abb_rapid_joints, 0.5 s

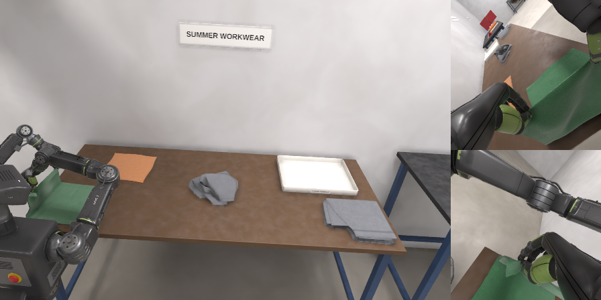R joints 108 8 -82 90 110 -63 -4, 373 149 158, 1 0 -100, 2 100 0, 0, tips 17 49 120, 26 58 126, 5 57 125, -12 52 122, -28 53 109. L joints 93 27 -58 57 104 -96 -58, 574 150 157, 10 -1 -100, 3 100 -1, 0, tips 18 -47 121, 16 -60 125, 4 -58 125, -12 -53 122, -28 -55 110. Torso joints 236. Base. Camera -759 -790 1154, 85 5 -52, 8 -100 5
T_ROB_R: MoveAbsJ [108.3,7.8,-81.6,90.5,109.9,-63.2,-3.7], vmax, fine, tool0;
T_ROB_R: g_MoveTo 0.0;
T_ROB_R: Set_thumb [16.8,49.2,119.8];
T_ROB_R: Set_index [25.7,57.8,125.5];
T_ROB_R: Set_middle [4.7,56.8,124.8];
T_ROB_R: Set_ring [-12.4,51.8,122.2];
T_ROB_R: Set_little [-28.0,53.2,109.4];
T_ROB_L: MoveAbsJ [92.6,27.4,-57.9,57.2,104.1,-95.6,-58.0], vmax, fine, tool0;
T_ROB_L: g_MoveTo 0.0;
T_ROB_L: Set_thumb [17.9,-46.9,120.6];
T_ROB_L: Set_index [15.9,-60.4,125.2];
T_ROB_L: Set_middle [4.1,-57.9,124.9];
T_ROB_L: Set_ring [-12.3,-52.8,121.9];
T_ROB_L: Set_little [-27.8,-55.0,109.6];
Set_torso [235.9];
Set_base [0.0,0.0,0.0];

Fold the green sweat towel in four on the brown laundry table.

T_ROB_R: MoveAbsJ [104.8,19.7,-82.1,102.3,108.5,-62.3,-4.5], vmax, fine, tool0;
T_ROB_R: Set_thumb [19.8,75.2,103.6];
T_ROB_R: Set_index [19.7,36.4,115.5];
T_ROB_R: Set_middle [4.5,46.2,119.9];
T_ROB_R: Set_ring [-12.2,50.9,121.8];
T_ROB_L: MoveAbsJ [90.2,20.5,-59.1,56.8,101.9,-92.0,-53.0], vmax, fine, tool0;
T_ROB_L: Set_thumb [20.8,-74.5,103.7];
T_ROB_L: Set_index [20.0,-37.0,115.4];
T_ROB_L: Set_middle [4.1,-48.0,119.7];
T_ROB_L: Set_ring [-12.3,-52.7,121.9];
T_ROB_L: Set_little [-27.7,-55.0,109.6];
Set_base [0.0,-0.1,0.0];
